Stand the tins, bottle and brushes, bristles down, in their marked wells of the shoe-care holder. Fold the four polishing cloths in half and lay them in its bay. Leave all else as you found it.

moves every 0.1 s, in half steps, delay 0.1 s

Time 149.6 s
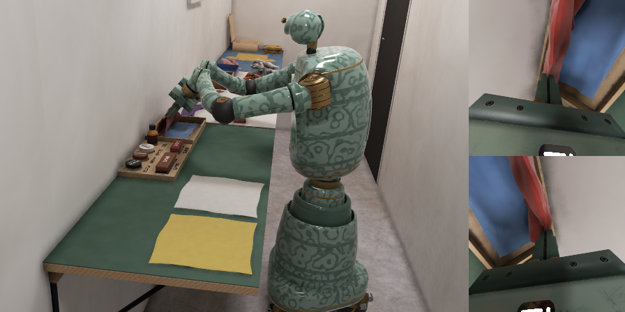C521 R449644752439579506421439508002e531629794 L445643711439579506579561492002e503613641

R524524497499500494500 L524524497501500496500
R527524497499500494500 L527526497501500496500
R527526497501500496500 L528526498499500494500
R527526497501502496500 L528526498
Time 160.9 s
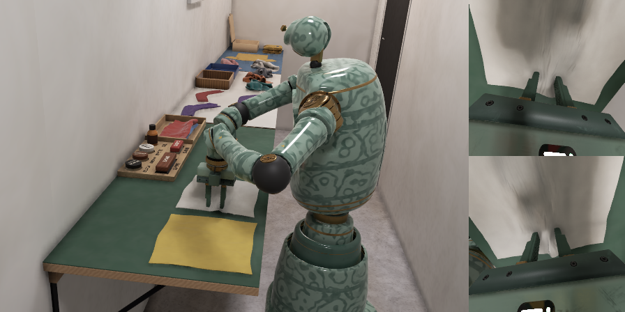C521 R506669610500600500401500515031e515627680 L499667568499600500599501485031e533611503

hold
R500506500501502498493 L500506500500500500493
hold
R503506500500500500500
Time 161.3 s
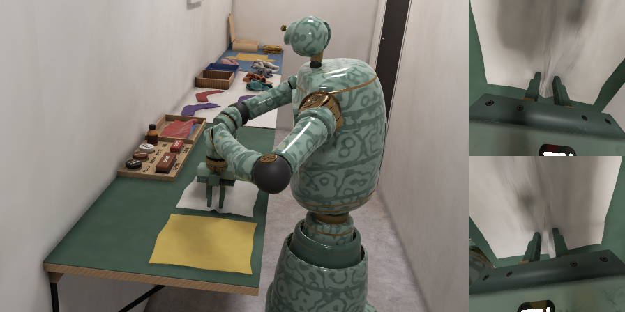C521 R505669610501600500401501515024e514627680 L499667568499600500599501485025e533611503

hold
R503506500500500500494 L500506500500500500493
hold
hold
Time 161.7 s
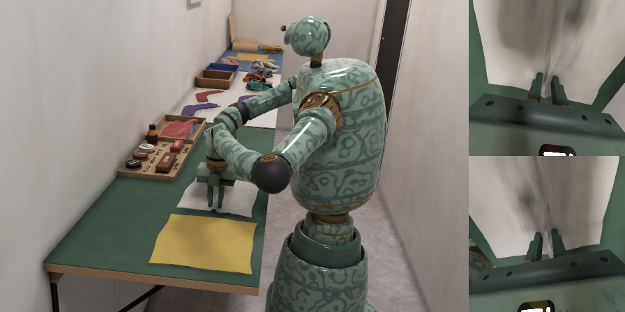C521 R506669610500600500401500515019e514627680 L499667568499600500599501485019e533611503

hold
R500506500500500497493 L500504500500500500493
hold
L501506498
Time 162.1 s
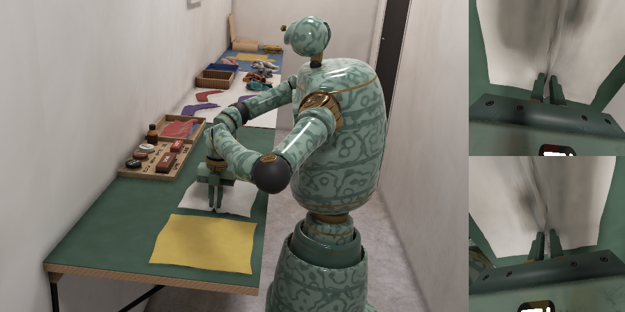C521 R505669610501600500401501515012e514627680 L498667568499600500599501485012e533611503

hold
R503508500500500500495 L500506500500500500496
hold
R503506500
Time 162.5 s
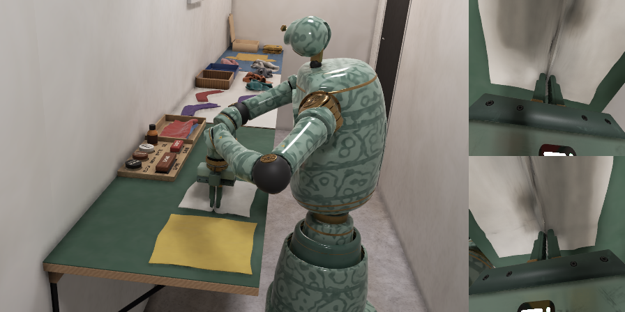C521 R505669610500600500401500515006e515627680 L499667568499600500599501485007e533611503

hold
R503506500501500498495 L501506498501500498495
hold
L501506498500500500500
hold
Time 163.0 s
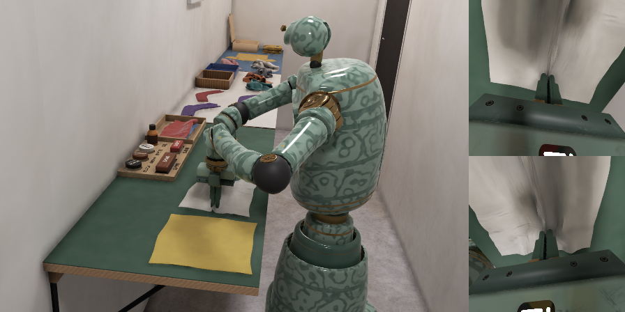C521 R505669610500600500401500515002e514627680 L498667568499600500599501485002e533611503

R502508501
hold
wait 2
R502498501 L501498498
R502488501 L501486498
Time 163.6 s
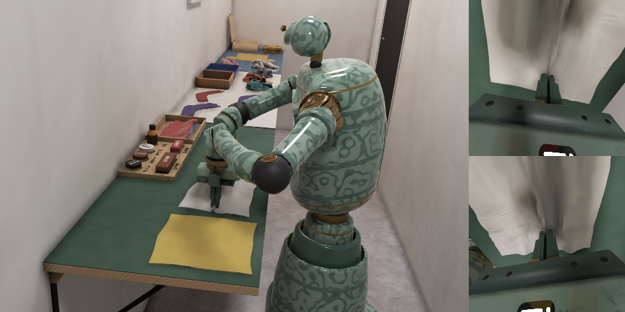C521 R505668610500600500401500515002e514627680 L499667568499600500599501485002e533611503

R502472501 L500470500
R502458501 L502458501
R503450500 L502452501
R503446500500502500500 L500448500
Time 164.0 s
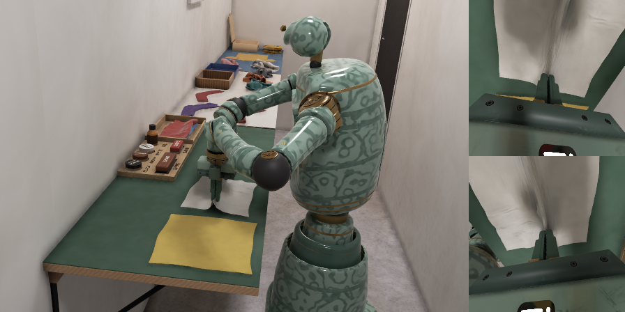C521 R506661610500600500401500515002e511620680 L499659568499600500599501485002e532607503

R500446500e487458498 L500446500500502497500
R500446500e488458496 L500444500
R500444500e488454496 L500444500
R499444502e490452498 L500446503
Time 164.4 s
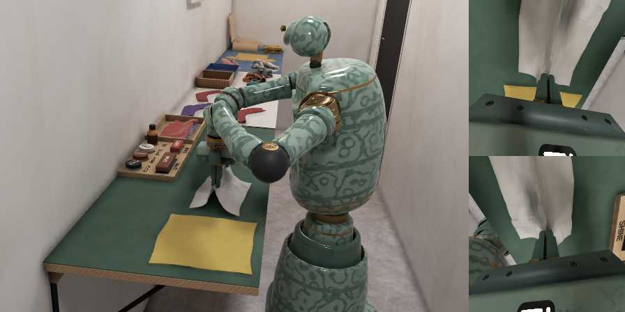C521 R505649609500600500401500516002e509610679 L498647568500600500599500484002e531602503

R497444505e491450499 L499444504501498498500
R495442507503498500500e493450500 L498442506501496498500
R493442507501496498500 L497442508500494500500
R491442509500494500500 L497442508
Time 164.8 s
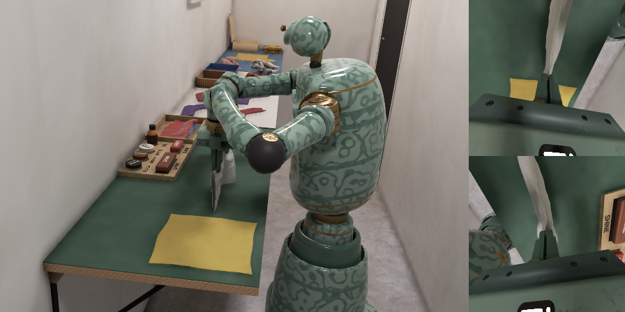C521 R504637610501600500401501515002e507600680 L498635569500600501599500486002e528596504

R491446509 L497446508498496499500
R493452507500496500500 L498452506498496499500
R494462505500496500500 L499462504500496500500
R497474505 L499474504
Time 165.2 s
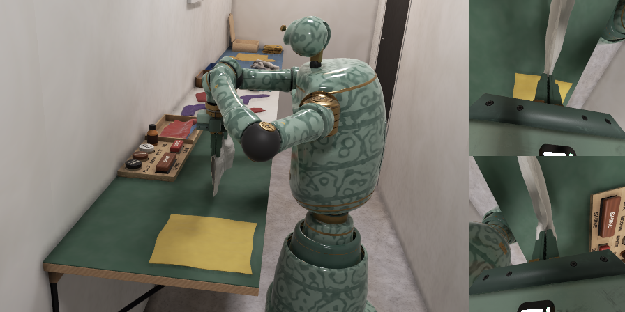C521 R502627612501600500401501512002e506591681 L498625570500600500599500489002e525591506

R499486502 L500486503
R500494500
L500500500
hold
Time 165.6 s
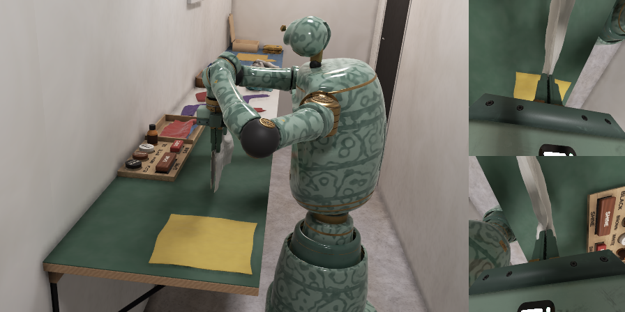C521 R502625612500600500401500511002e506589681 L497623570500600500599500489002e525590506

hold
hold
hold
L502500501
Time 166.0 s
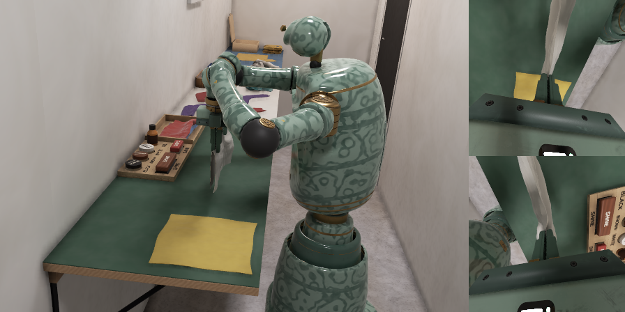C521 R502625612500600500401500511002e506589681 L497623570500600500599500489002e525590506

hold
hold
hold
hold
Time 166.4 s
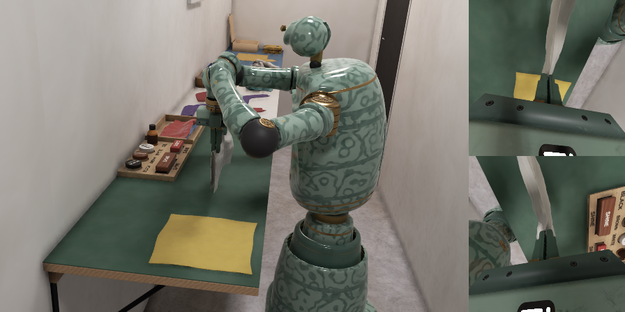C521 R502625612501600500401501511002e506589681 L497623571500600500599500489002e525590506

hold
hold
B500498500
B500491500
B500480500
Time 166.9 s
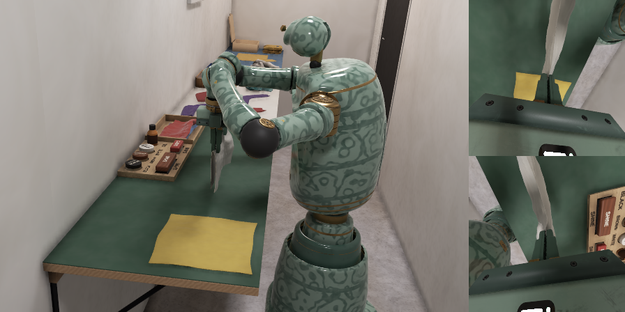C521 R502625612501600500401501511002e507589682 L497623571500600501599500489002e525590508

B500468500
B500456499
B499447499
B499441500
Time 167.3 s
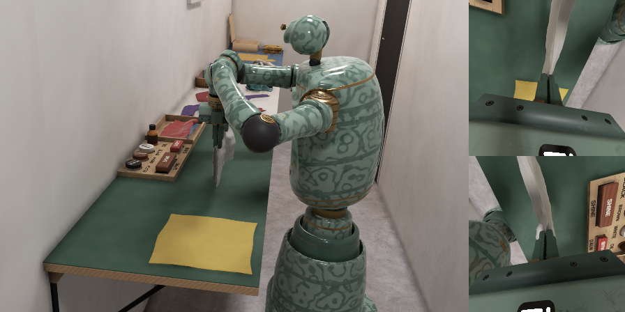C521 R504625627501600500401500511002e509589700 L499623586500600501599500489002e527590525

B500436500
B500434500
B500433499
B499437499
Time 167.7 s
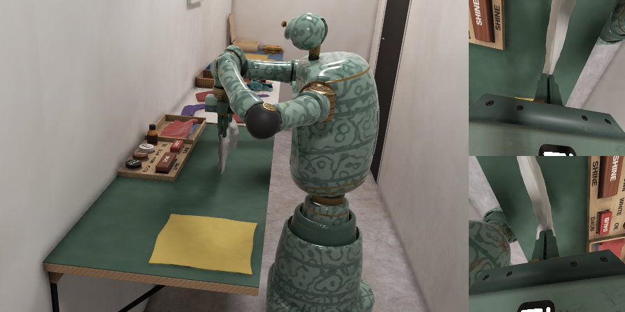C521 R507625655501600500401501511002e512589727 L502623613500600500599500489002e530590552

B499442500
B500450500
B500458499
B500469499
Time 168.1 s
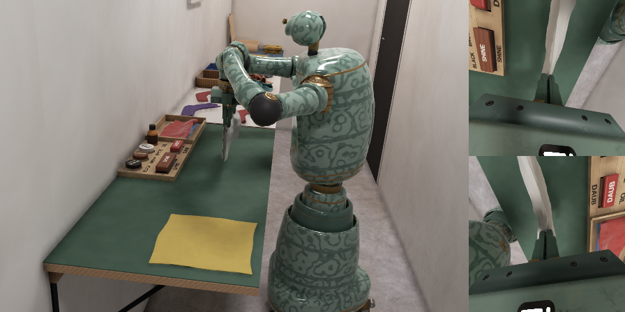C521 R510625679500600500401500512002e515589749 L505623637500600500599500489002e532590575

B500480500
hold
hold
B500500500
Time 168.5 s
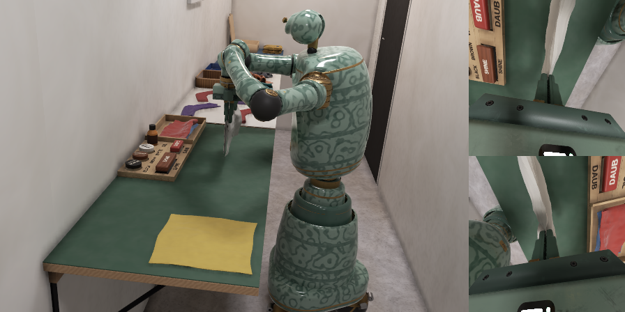C521 R510625686500600500401501512002e515590754 L506623644500600500599500489002e533590580

hold
hold
hold
hold
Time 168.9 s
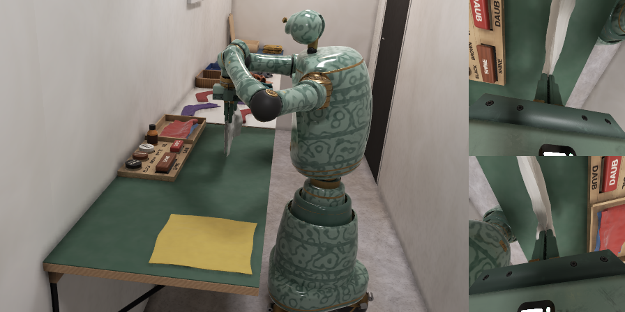C521 R510625686500600500401500512002e515589754 L506623644500600500599500489002e533590580

hold
R500498503 L500498503
R492498514500500503500 L492498514500500503500
R483498527500500507500 L483498527500500507500
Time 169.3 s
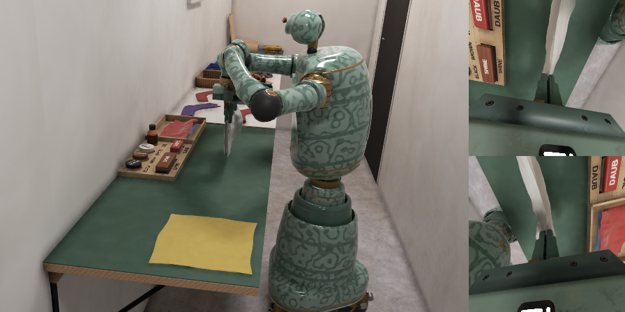C521 R510625686500600500401500512002e515589755 L505623644500600500599500489002e532590581

R471498545500500510500 L472498544500500510500
R463496557502500514500 L463496557502500514500
R453494567503500517500 L453496567503500517500
R450494572502500518500 L449496574502500518500
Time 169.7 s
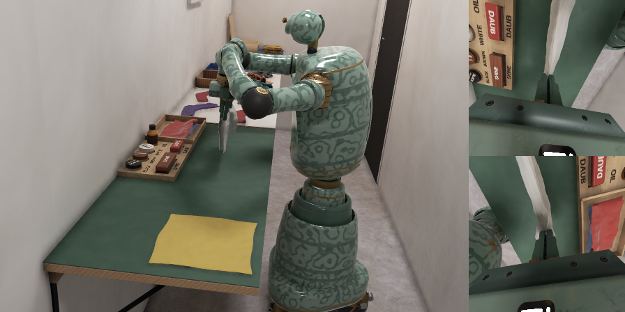C521 R503624696492600501401492512002e515590766 L499623654492600501599508489002e522590589

R449496577502500518500 L449496577502500521500
R448494578503500519500 L448494578502500521500
R449494577505500518500 L449494577503500519500e456512570
R449494577503500519500 L448494578503500519500e460514572
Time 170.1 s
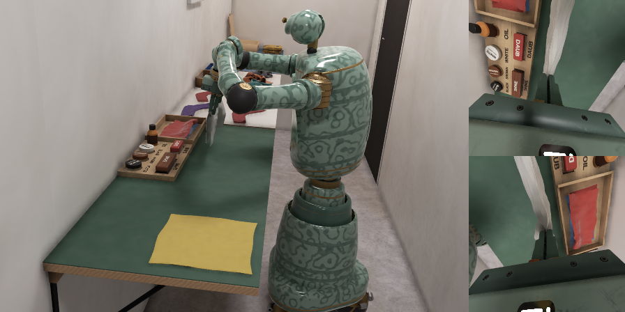C521 R492623712479598502403478511002e517592780 L487622671479598502597521489002e512591603

R449494577503500519500 L448494578502500521500e465514571
R448494578503500519500 L448494578502500521500e469514573
R448492578503500519500 L448494578502500521500
R446494577502500518500 L446494577503500519500
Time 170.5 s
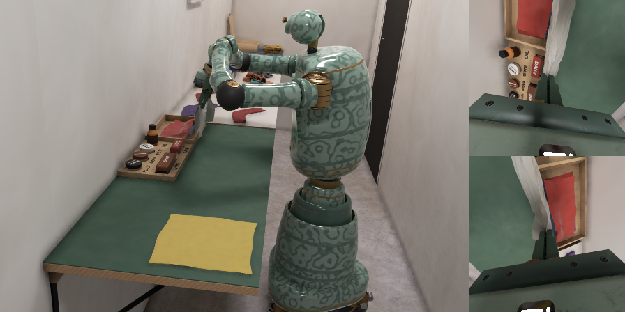C521 R481622729466594504407465510002e520599791 L476621687466594503593534489002e505593619

R442496572502500518500 L442496572504500522500
R440498565503500519500 L440498565504500522500
R441502549502500518500 L440502551503500517500
R446506533502500514500 L443506536502500514500e498534545
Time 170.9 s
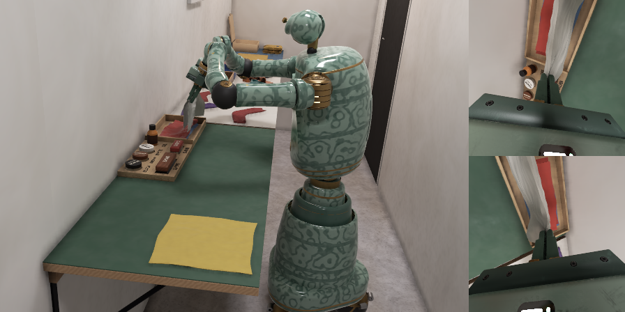C521 R468622743454589505412454509002e524609796 L464621702454589505588546490002e502597633

R448508522502500511500 L445508523501500513500e500534534
R445508516502500511500 L444510517502500511500
R445510516500500510500 L443510516502500511500
R445510513500500510500 L443510516502500511500
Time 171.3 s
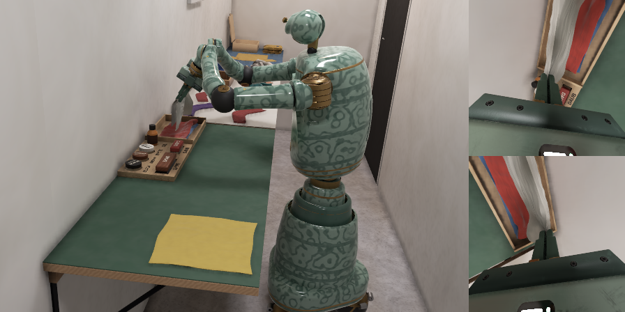C521 R457624749448585506415447509002e524615792 L452623707448585506585552491002e502603640

R445510513502500511500 L444510514501500513500
R445510513502500511500 L445510513502500511500
R449508511500500510500 L448510512500500510500
R455508508499500509500 L453508511500500510500
